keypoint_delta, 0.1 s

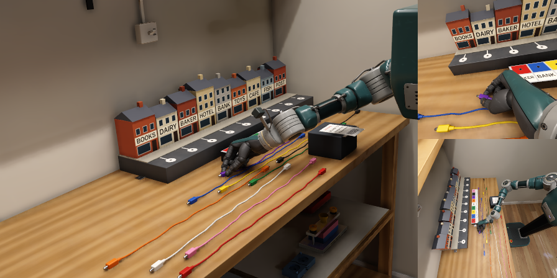R 9 537 1284, -60 70 -38, -53 1 85, 0, tips 16 36 124, 16 57 125, 7 43 71, -10 40 63, -21 39 57. Base. Camera 550, -3 32 95, 100 8 0

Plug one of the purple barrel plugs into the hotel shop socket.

R496481500510509501505508509t500513495i502487495m500500498r500500497l501500499 B500500500
